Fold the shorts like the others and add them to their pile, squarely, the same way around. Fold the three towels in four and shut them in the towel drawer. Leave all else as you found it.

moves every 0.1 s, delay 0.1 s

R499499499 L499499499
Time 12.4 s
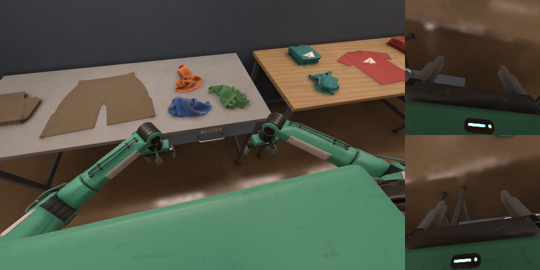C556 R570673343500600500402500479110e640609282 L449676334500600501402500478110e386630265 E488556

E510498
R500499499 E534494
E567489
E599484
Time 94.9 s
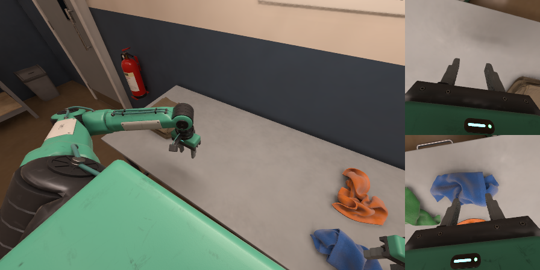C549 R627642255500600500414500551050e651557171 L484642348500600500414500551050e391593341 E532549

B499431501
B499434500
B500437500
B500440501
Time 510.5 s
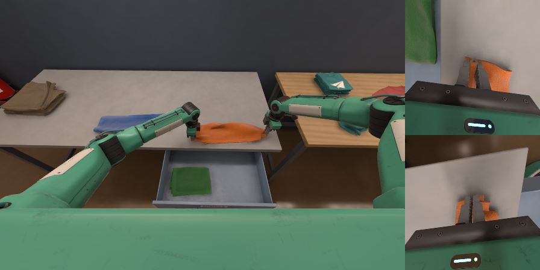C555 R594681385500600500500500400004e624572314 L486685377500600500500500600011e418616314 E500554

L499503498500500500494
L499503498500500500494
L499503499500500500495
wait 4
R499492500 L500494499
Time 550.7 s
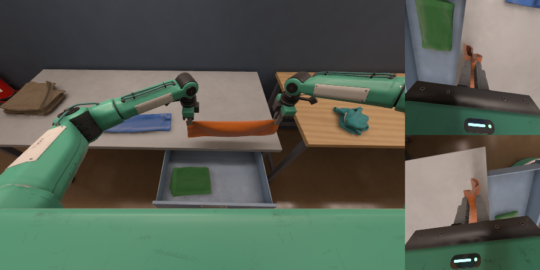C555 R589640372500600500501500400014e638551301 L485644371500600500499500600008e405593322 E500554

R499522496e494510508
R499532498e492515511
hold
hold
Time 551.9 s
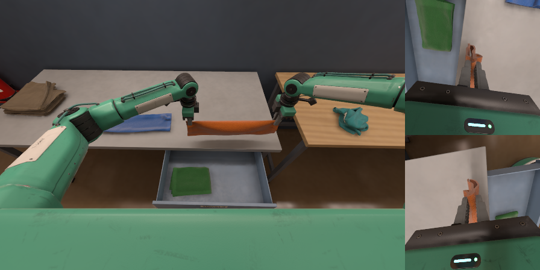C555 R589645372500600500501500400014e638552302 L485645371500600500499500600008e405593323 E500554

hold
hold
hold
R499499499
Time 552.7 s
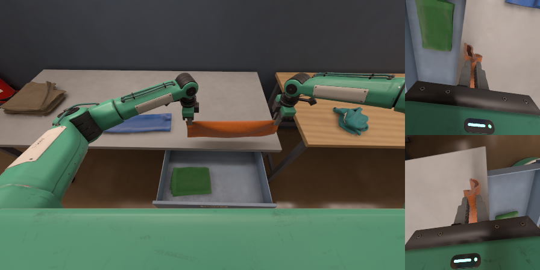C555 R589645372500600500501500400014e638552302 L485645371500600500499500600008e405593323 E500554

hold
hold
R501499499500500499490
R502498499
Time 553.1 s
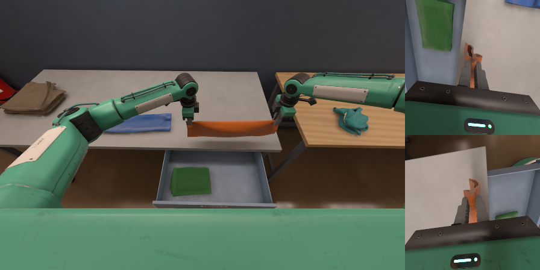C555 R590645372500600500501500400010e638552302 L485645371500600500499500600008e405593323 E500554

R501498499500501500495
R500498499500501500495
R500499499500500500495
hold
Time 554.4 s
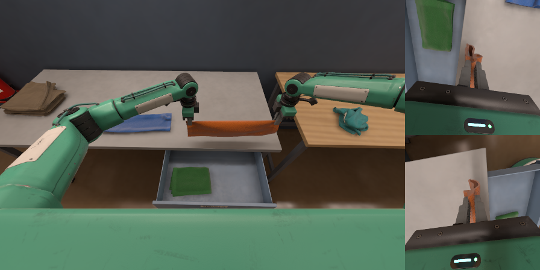C555 R590645370500600500500500400010e639552300 L485645370500600500499500600008e405593322 E500554

R499502473 L499502473
R499503475 L499503475
R499505478 L499506478
R499506480 L499507480
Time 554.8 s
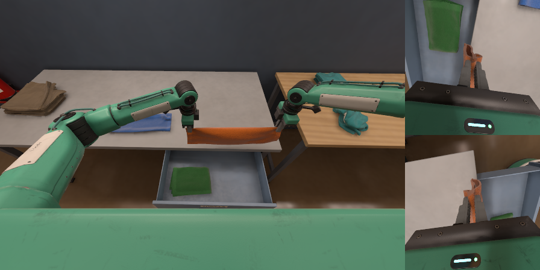C555 R590646362500600500500500400010e643552296 L485646361500600500499500600008e402595321 E500554

R499507482e503501496 L499508482
R499509483 L499509482
R499512483 L499512483
R500516483 L499517484
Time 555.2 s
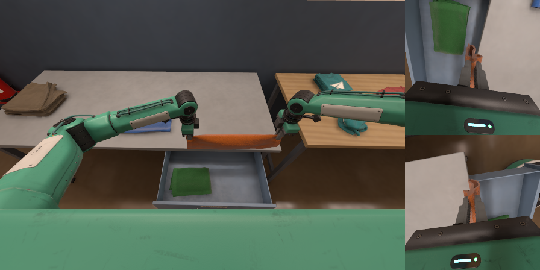C555 R590652354500600500500500400010e646554293 L485652354500600500499500600008e399599318 E500554

R499518486 L499519486
R499520488 L499520488
R499520493 L499521492
R499521497 L499521498
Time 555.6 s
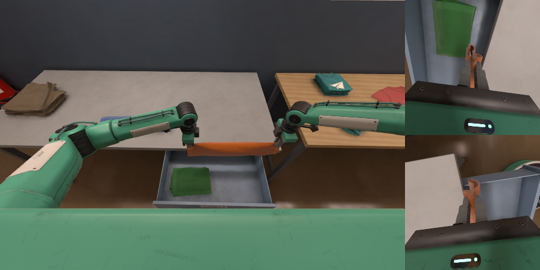C555 R590660349500600500500500400010e646558291 L485660348500600500499500600008e398603315 E500554

R499521503e491508513 L499522503
R499521507 L499521507
R499515510 L499516510e505503502
R500510511 L499510512
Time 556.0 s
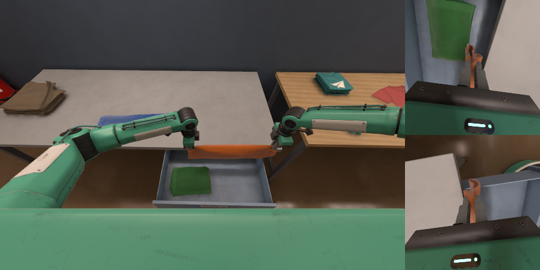C555 R590669352500600500500500400010e643560296 L485669351500600500499500600008e400606314 E500554

R499506515 L499506515
R499504518 L499504519
R499502522 L499502523
R500501524 L499502524
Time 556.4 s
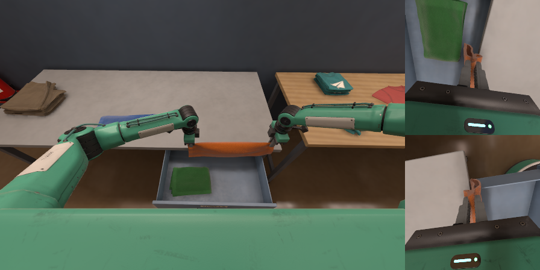C555 R590671360500600500500500400010e639563301 L485671359500600500499500600008e404606316 E500554

R499502523 L499502523
R499502522e484504517 L499502522
R499502521 L499503521
R499502521 L499503521
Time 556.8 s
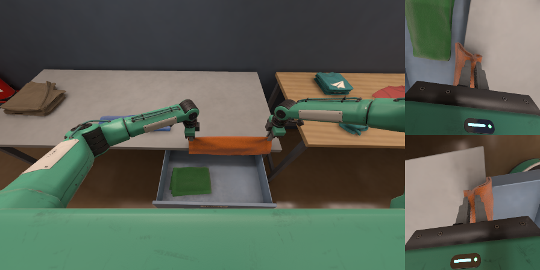C555 R590673369500600500500500400010e635564305 L485673368500600500499500600008e407605318 E500554

R499504521 L499504520
R499504521 L499504521
R499505520 L499504521
R499504520 L499504520
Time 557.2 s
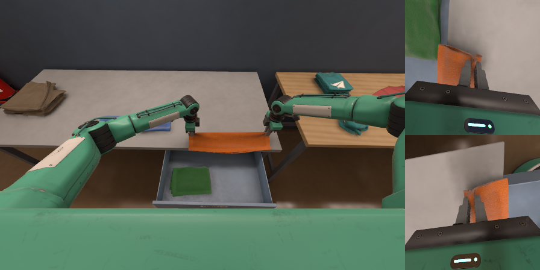C555 R590675378500600500500500400010e629567310 L485675377500600499499501600008e412605320 E500554

R499505520 L499505520
R499505520 L499506520
R499506519 L499506520
R500507519e478512514 L499507520
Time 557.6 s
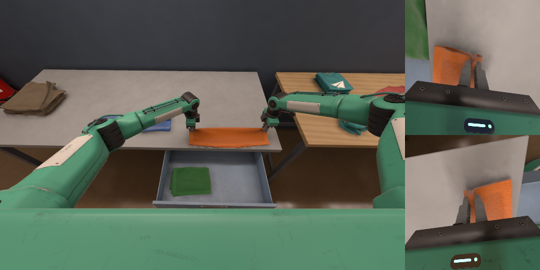C555 R590678388500600500500500400010e621573316 L485678388500600499499501600008e421604322 E500554

R499508519 L499508519
R498509516 L499509517
R499506509 L499505509
L499501502
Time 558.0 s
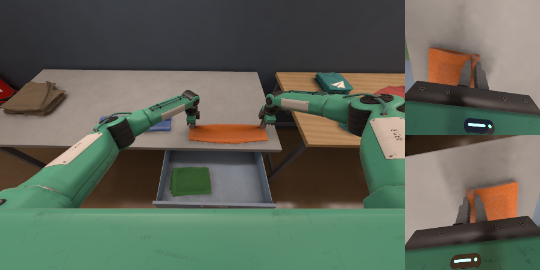C555 R590682395500600500500500400010e615576319 L485682394500600499499501600008e428603323 E500554

hold
hold
R499500501500500500518 L499501501501500500520
R499501504 L499502504
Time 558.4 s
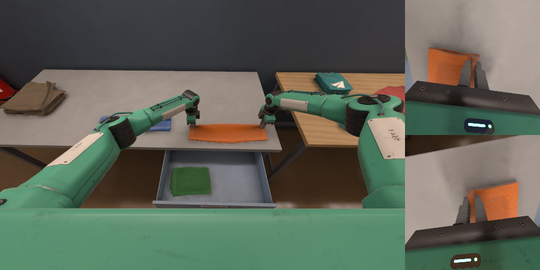C555 R590682396500600500500500400010e614577320 L485682395500600500499500600008e429603324 E500554

R499501505 L499502505
R499499504 L500500504
R499498502
hold
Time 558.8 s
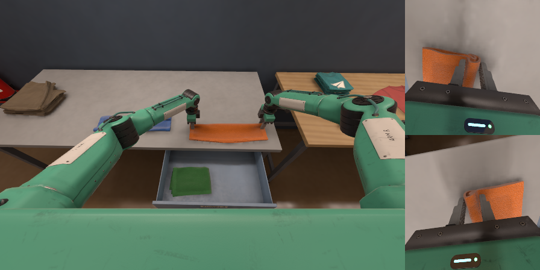C555 R590682397500600500500500400028e612579320 L485682397500600500499500600028e431603324 E500554

L498499499
hold
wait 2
R499499501500500499520 L499499501500500500520
R499499504 L499500504
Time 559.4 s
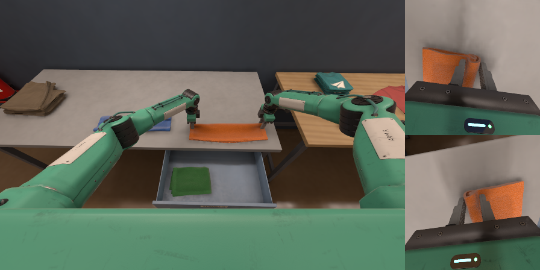C555 R590682398500600500500500400028e612579320 L485682397500600500499500600028e431603324 E500554

R499500505 L499500505
R500500504 L499500504
L500499502
R499499500
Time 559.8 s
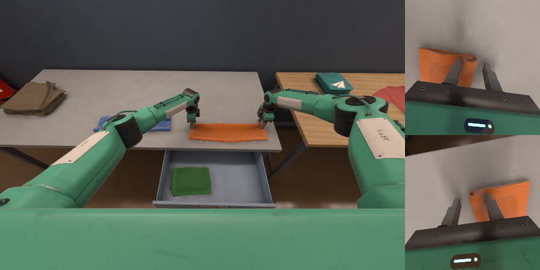C555 R590683400500600500500500400048e609580321 L485683399500600500499500600048e434602325 E500554

hold
hold
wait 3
R500481499501499500500 L499482499
R500464499501500501500e512478499 L498466498e486485506
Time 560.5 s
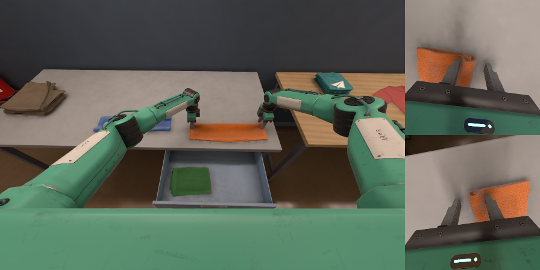C555 R590683400501600500500500400048e609580322 L485683400500600500499500600048e435602325 E500554

R497462498501505501500 L493462498500496500500
R493470495500509500500 L488468496500491499500
R487476493500512500500 L477473495500487499500
R481479491500514500500 L467476494500485500500
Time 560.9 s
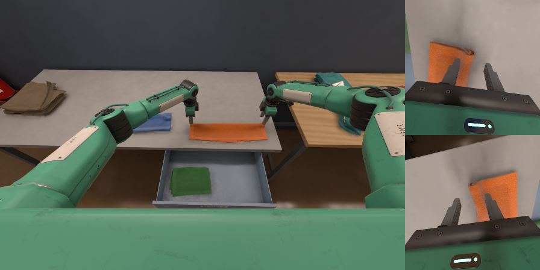C555 R589670400500600501494501400048e615571320 L482669399500600500493500600048e426597326 E500554

R476483489500515500500 L460480493499485500500
R476485488500515500500e496489505 L458482493499485500500
R478487488500515500500 L460486493500485500500
R479489490500516500500 L464489494500484500500
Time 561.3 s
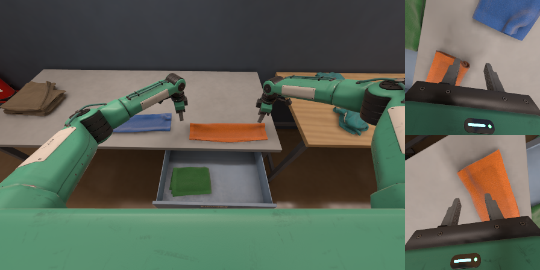C555 R580662396500600501473501404048e617564320 L467660397500600500471500596048e410595323 E500554

R480491490499517500500 L466491495499484500500e477495492
R481491491499517500500 L468492495500484500500
R481492491500517500500 L468492496500483500500
R481493490500516500500 L468493495500483500500
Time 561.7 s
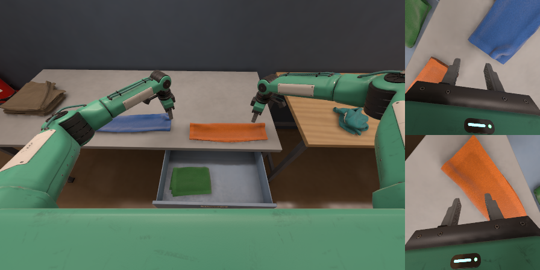C555 R571658391500600500447500415048e616560321 L451655395500600501446499584048e395593318 E500554

R481493491500516500500e491495506 L468493496500483500500
R481494491500517500500e490493506 L469494496500483500500
R481494491500517500500e491495506 L469495497500483500500
R482495491500517500500 L468495496500483500500
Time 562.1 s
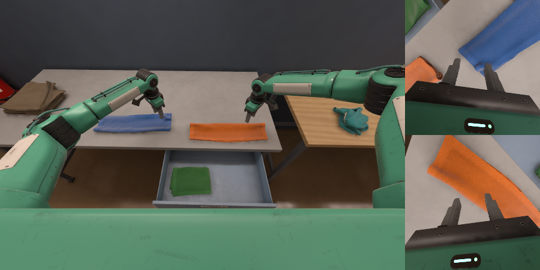C555 R564656388500600500430500429048e614558322 L439654394500600501429500570048e389593314 E500554

R481495492500517500500 L468496496499484500500e486498492
R481493493500517500500 L468493497500484500500
R481495492500516500500 L468496496500483500500
R482496492500516500500 L468496496500483500500
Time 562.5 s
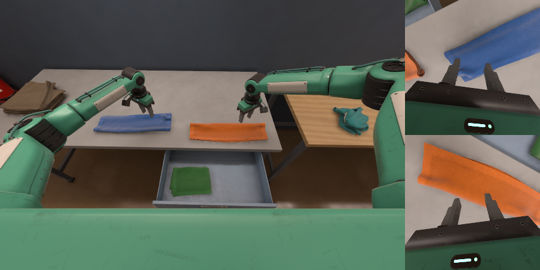C555 R555654385500600500413501452048e610555324 L423651392500600500412500548048e379592308 E500554

R482495493500517500500 L468495497500483500500
R482495494500517500500 L467495497500483501500
R482495494500517500500 L467495497500483501500
R482496494500517500500 L467495498500483500500
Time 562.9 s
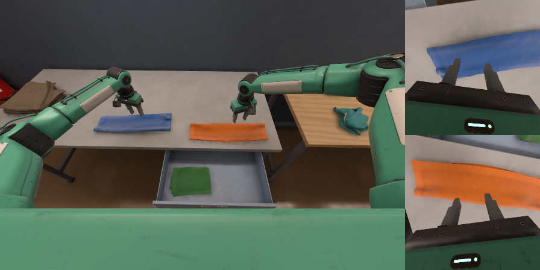C555 R547652382501600500403501475048e607554326 L409650392500600500403500524048e374590304 E500554

R482496494500516500500 L467496497500483500500
R483496494500515500500e488497505 L469496497500485500500
R490497496501510500500e491498504 L480497498500491500500
R497499498e495499502
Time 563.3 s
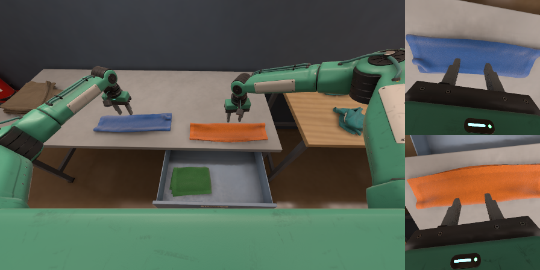C555 R539651380501600500400501498048e603552328 L395649391500600500400500501048e370590301 E500554

L501499499
hold
hold
hold
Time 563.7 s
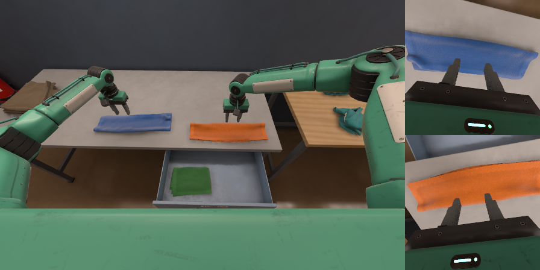C555 R539651380501600500400501499048e603552328 L395648391500600500400500500048e370590301 E500554

R501499499 L501498499
R502500499 L502498499
hold
hold
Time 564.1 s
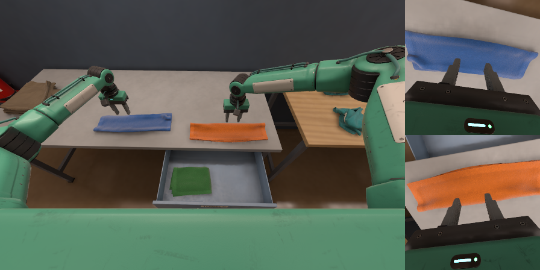C555 R539651380501600500400501499048e603552328 L395648391500600500400500500048e370589301 E500554

R501499499
hold
R503499500500500500540 L510500499500500500540
R506501501500500500540 L526502499500499500540e510501509
R509503502500500501540 L538503500500499501540
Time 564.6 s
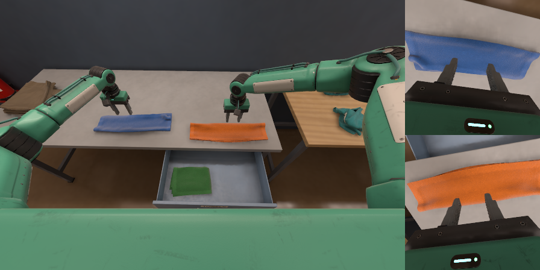C555 R540651381501600500400501499058e603552328 L398649391500600500400500500069e371590301 E500554

R511504503500500501540 L541503501500500501530
R512503503 L541504501
R511503503 L540505500
R510503503500500500500 L540505500
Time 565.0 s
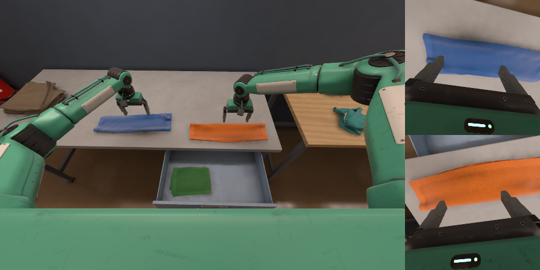C555 R544653382500600500400500499109e605554327 L415651392500600500400500499110e376592306 E500554

R511504504 L540505500
R512504505 L540505501
R512505505 L540505501
R512505504 L539505501e525504514
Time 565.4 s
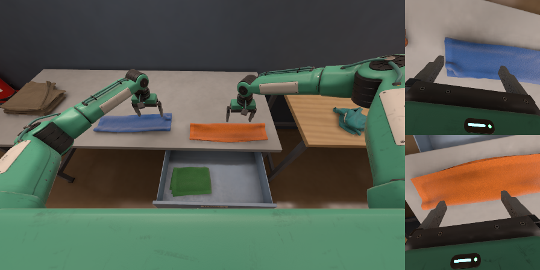C555 R549655385500600500400500499109e607556326 L434654393500600500400500499110e387596312 E500554

R512505504 L539505501e525503514
R513505505 L539505502
R513505506 L540506502
R514505507 L540505502501500500500
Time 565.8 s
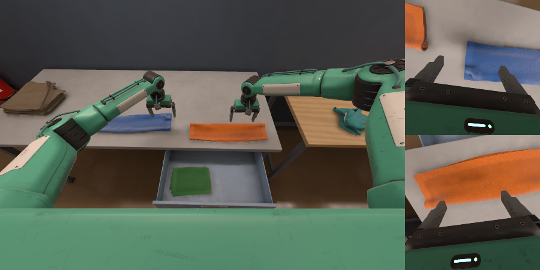C555 R554658387500600500400500499109e608558326 L449656394500600499400500499110e395597316 E500554

R515506508 L540505502
R516506508e498508501 L540506502
R516506509e497507501 L540506502
R516506509e497508501 L539507502
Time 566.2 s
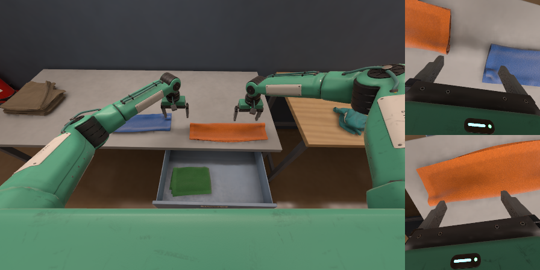C555 R561661392500600500400500499109e609561325 L468660395499600500400499499110e411600322 E500554

R515507508 L539507503
R515509507500500500500 L538508503
R515509507 L537508503
R514511506 L535511501
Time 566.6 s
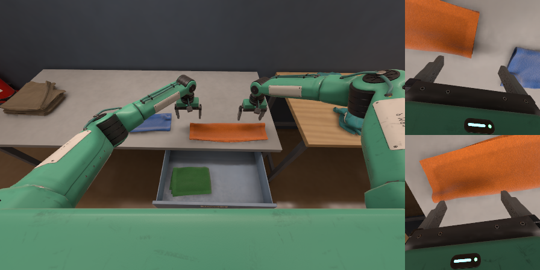C555 R567664395500600500400500499109e609563325 L483663397500600500400500499110e422600324 E500554

R512514505 L533514501e539498503
R511517504 L531519501e541498502
R511520503500500500500 L529523502
R508517502 L522520500
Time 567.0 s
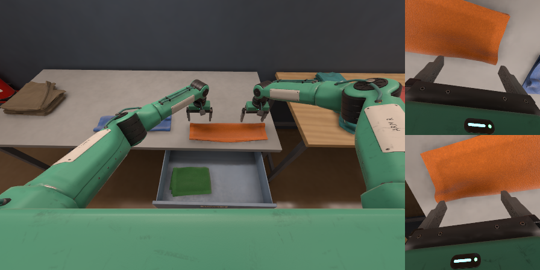C555 R573672398500600500400500499109e608569325 L497671398500600499400500499110e438600326 E500554

R503508500 L510509499
hold
L497498498
hold
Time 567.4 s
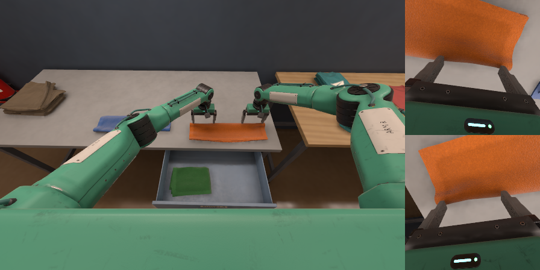C555 R574675398499600500400499499109e607572324 L501675398500600500400500499110e447601325 E500554

hold
hold
L499499499
hold
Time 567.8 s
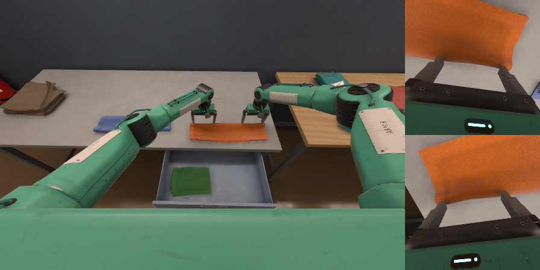C555 R574675398500600500400500499109e607572324 L501675398500600500400500499110e447601325 E500554

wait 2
R499500499 L498500498
R498502499 L497502498
R498504499 L497503498
R498504499 L497504498
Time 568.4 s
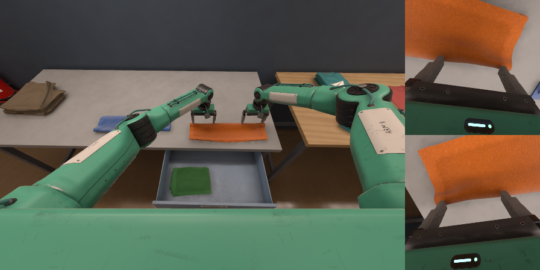C555 R574676398500600500400499499109e606573325 L501676398500600500400500499110e447601325 E500554

R499504499 L498504498
R499503498 L499503496
R499503495 L500502494
R499502494 L499502494
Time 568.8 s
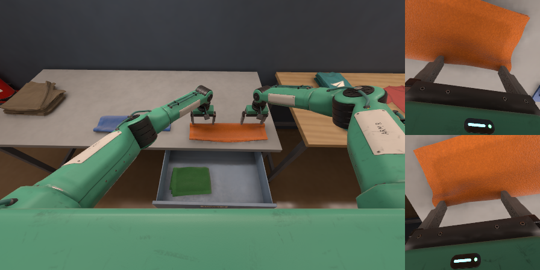C555 R574678398500600500400500499109e606575324 L501678398500600500400500499110e446603324 E500554

R499501493 L498502494
R499501494e498499500 L499502493
R499501494 L499502493
R499501494 L499501494
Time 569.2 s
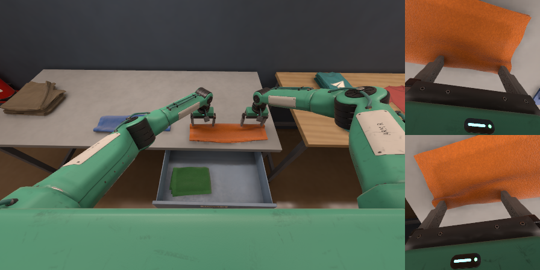C555 R574680396500600500400500499109e607574324 L501680395500600500400500499110e444604323 E500554

R500502493 L499501494
R499502494 L499501493
R499502494 L499502493
R499501493 L499502493
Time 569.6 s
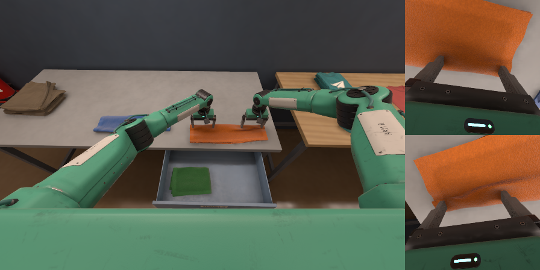C555 R574681394500600500400500499109e608574324 L501681394500600500400500499110e443605323 E500554

R500502493 L499502494
R500502494 L499502494
R499503494 L500502494
R499502494 L499502494
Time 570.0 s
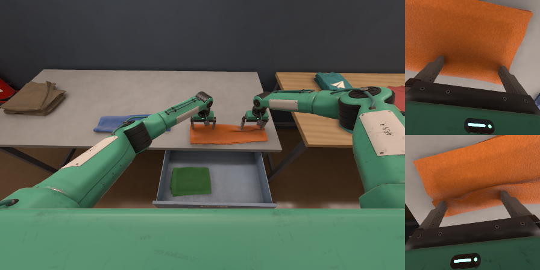C555 R574682392500600500400500499109e609574323 L501682392499600500400499499110e441607322 E500554

R499503493 L499502494
L499501495
hold
hold
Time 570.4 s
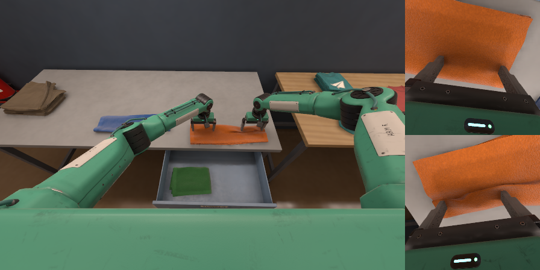C555 R574682391500600500400500499109e610574323 L501683390500600500400500499110e440608322 E500554

L500501499
R499502497 L500502499
L500501499
hold
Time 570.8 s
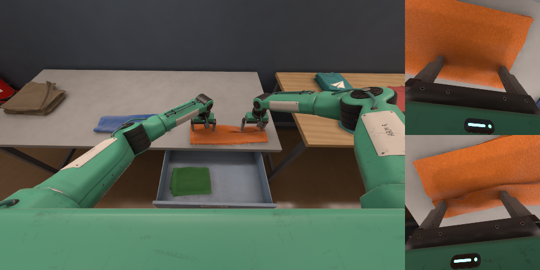C555 R574682391500600500400500499109e610574323 L501684390500600500400500499110e441608321 E500554

hold
R499501499500501500500
R499499501
R500498502
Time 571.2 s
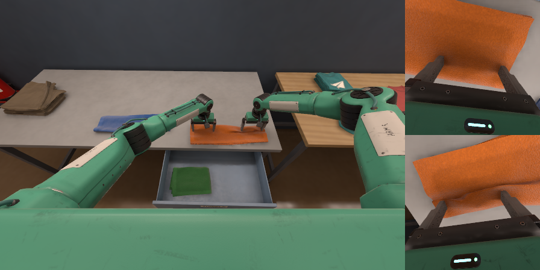C555 R574682391501600500400501500109e610574323 L501684390500600500400500499110e441608322 E500554

R500499503
R499500505
R499500505
R499501505
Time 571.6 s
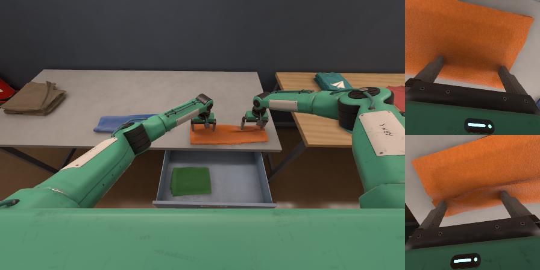C555 R574682393500600500400500500109e609574323 L501684390499600500400499499110e441608321 E500554

R499501505
R499502505
R498503504
R499504504
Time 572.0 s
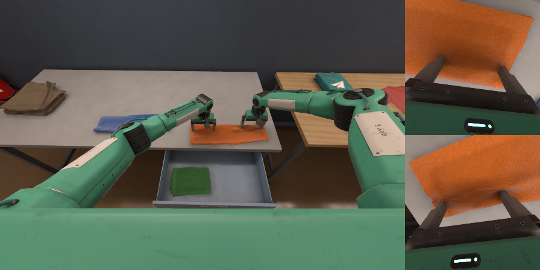C555 R574682395501600500400501500109e607576324 L501684390500600500400500499110e441608322 E500554

R499504504
R499504505 L500501499500501499500
R499505505
R499505504 L499500499
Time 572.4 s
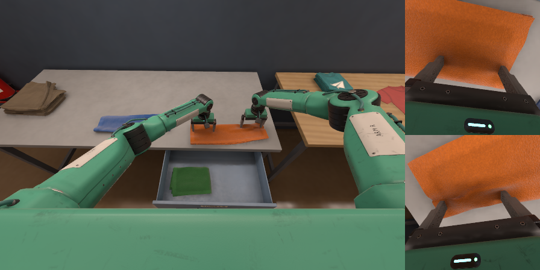C555 R574683398501600500400501500109e605577325 L501684390500600500400500500110e441608322 E500554

R498504502
R500499498500500500500
L500500500
R500501498
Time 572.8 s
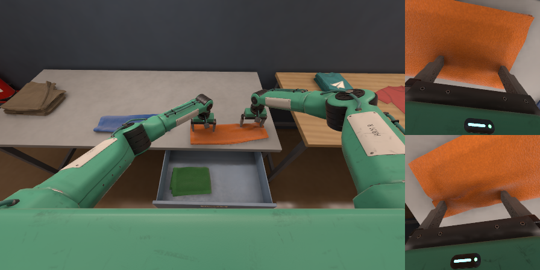C555 R574683398503600500400503501109e603577325 L501684390500600500400500500110e441608321 E500554

hold
hold
hold
R499494503500500502500 L499487498
R498487506500499502500 L499474498
